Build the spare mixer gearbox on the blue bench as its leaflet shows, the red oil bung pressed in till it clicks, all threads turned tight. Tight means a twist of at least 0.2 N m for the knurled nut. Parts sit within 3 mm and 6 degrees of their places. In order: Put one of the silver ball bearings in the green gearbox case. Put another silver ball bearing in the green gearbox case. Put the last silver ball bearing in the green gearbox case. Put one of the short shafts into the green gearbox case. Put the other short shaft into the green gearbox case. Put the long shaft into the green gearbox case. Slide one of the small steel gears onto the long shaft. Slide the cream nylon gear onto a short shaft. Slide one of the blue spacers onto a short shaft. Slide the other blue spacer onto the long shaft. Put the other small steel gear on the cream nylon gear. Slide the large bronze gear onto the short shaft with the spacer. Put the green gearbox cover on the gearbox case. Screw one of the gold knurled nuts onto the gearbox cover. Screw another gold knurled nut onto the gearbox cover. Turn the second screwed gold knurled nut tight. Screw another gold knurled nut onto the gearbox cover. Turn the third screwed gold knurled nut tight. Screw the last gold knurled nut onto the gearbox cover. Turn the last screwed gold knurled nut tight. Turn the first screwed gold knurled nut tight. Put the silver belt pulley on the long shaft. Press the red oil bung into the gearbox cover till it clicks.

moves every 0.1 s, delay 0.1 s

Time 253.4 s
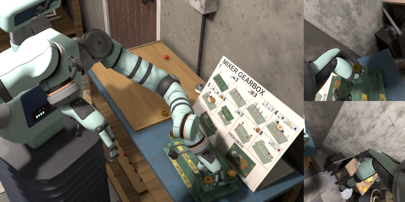C540 R472635373500600500580500440081t513490603i518589604m503590605e391609349 L545725416500600500415500553020t513479604i520447606m506446605e515698501

L499498501
hold
L499498502
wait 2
L499501501
L499505501
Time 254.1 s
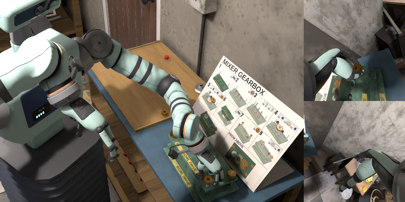C540 R472635373500600500580500440081t513490603i518589604m503590605e391609349 L545725416500600500415500553020t513479604i520447606m506446605e515699501

L499507501
L499506501
L499503501
hold
hold
Lt501493499i499504499m500503500
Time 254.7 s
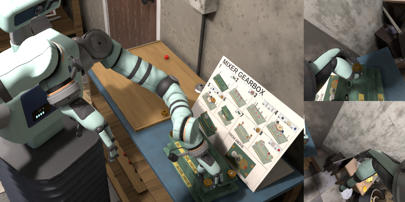C540 R472635373500600500580500440081t513490603i518589604m503590605e391609349 L545729416500600500415500553021t513479604i520446606m506445605e514700502

L499498501t500501500i500501500m500501500
Li500499500m500499500
Lt500502500i500499500m500498500
Lt500502500i500498500
L498498502t500503500i500497500m500497500
L494498505t500507500i500489499m500492500
L490498506t500504500i499488499
L490498501i499491498m500495499
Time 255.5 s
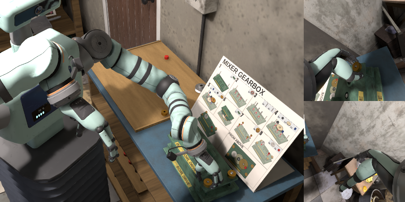C540 R472635373500600500580500440081t513490603i518589604m503590605e391609349 L544728417500600500415500553035t513485604i521437606m506437606e514700502

L490499495i499495499m500499499
L489499493i500501500m500501499
L488498495i500503501m500504499
L487498499i500504500m500506499
L486498503i500503500m500509499
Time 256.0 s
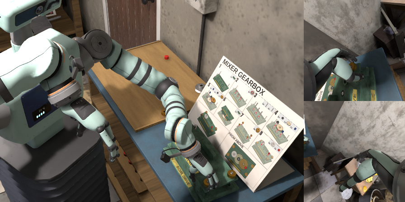C540 R472635373500600500580500440081t513490603i518589604m503590605e391609349 L539729415500600500415500553043t513486604i520433605m505428605e513701501

L489498508m499511499
L493499512m499513499
L498499514m498512498
L504499516m498509498
L508500515m498504499
